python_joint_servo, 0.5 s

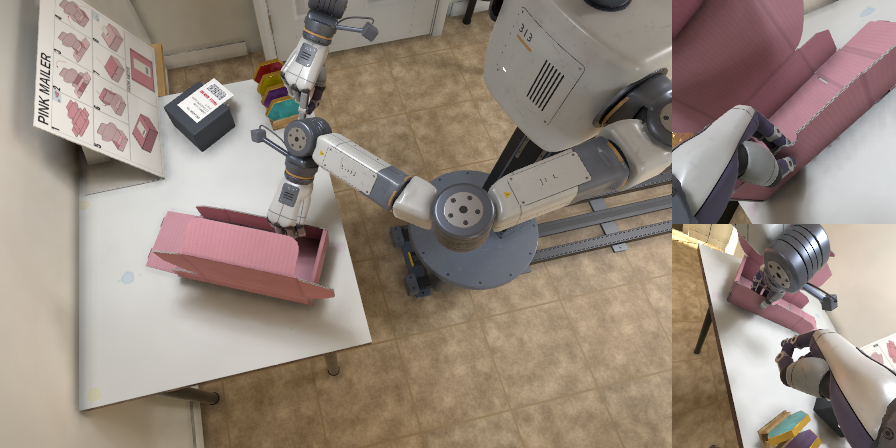R joints 63 78 -62 129 71 -56 24, 469 -251 952, 6 4 -100, 87 50 7, 0, tips 33 79 95, 28 106 124, 5 40 65, -10 37 62, -22 37 55. L joints 77 -6 -90 61 39 -96 105, 637 -62 853, 5 4 -100, -80 -60 -7, 0, tips 16 -38 123, 22 -51 126, 5 -49 124, -12 -46 121, -28 -49 109. Torso joints 646. Camera 717 344 1761, -18 -36 -92, -87 49 -2
right.servo_j([1.101, 1.360, -1.086, 2.257, 1.238, -0.979, 0.425])
right.gripper.move(0.000)
right.move_thumb(0.033, 0.079, 0.095)
right.move_index(0.028, 0.106, 0.124)
right.move_middle(0.005, 0.040, 0.065)
right.move_ring(-0.010, 0.037, 0.062)
right.move_little(-0.022, 0.037, 0.055)
left.servo_j([1.348, -0.112, -1.574, 1.067, 0.677, -1.675, 1.829])
left.gripper.move(0.000)
left.move_thumb(0.016, -0.038, 0.123)
left.move_index(0.022, -0.051, 0.126)
left.move_middle(0.005, -0.049, 0.124)
left.move_ring(-0.012, -0.046, 0.121)
left.move_little(-0.028, -0.049, 0.109)
torso.move(0.646)

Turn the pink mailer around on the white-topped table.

right.servo_j([1.100, 1.361, -1.086, 2.256, 1.239, -0.978, 0.424])
right.move_thumb(0.032, 0.078, 0.095)
right.move_index(0.029, 0.110, 0.122)
right.move_middle(0.005, 0.040, 0.064)
right.move_ring(-0.010, 0.038, 0.059)
right.move_little(-0.021, 0.037, 0.055)
left.servo_j([1.369, 0.100, -1.621, 1.442, 0.667, -1.568, 1.715])
left.move_thumb(0.018, -0.066, 0.110)
left.move_index(0.019, -0.031, 0.116)
left.move_middle(0.004, -0.041, 0.119)
left.move_ring(-0.012, -0.042, 0.119)
